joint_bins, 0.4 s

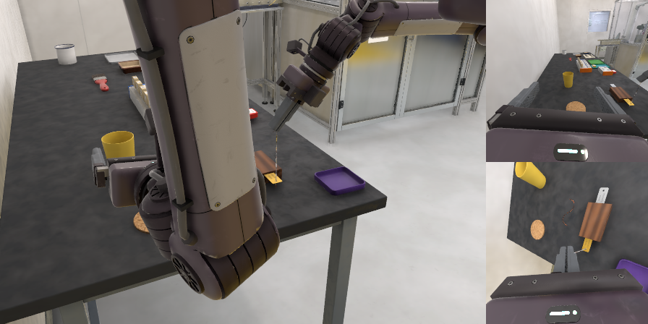R joints 32 23 -61 98 -45 -44 -67, 446 82 1000, 32 48 -82, 11 -88 -47, 2. L joints -51 85 -34 100 75 16 -113, 354 427 1076, 96 -26 -11, -27 -96 -12, 110. Torso joints 930. Camera -158 645 1344, 70 -54 -47, -62 -78 -2

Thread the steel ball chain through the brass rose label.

131 126 119 116 142 127 115 14 128 128 128 128 128 128 128 255 128
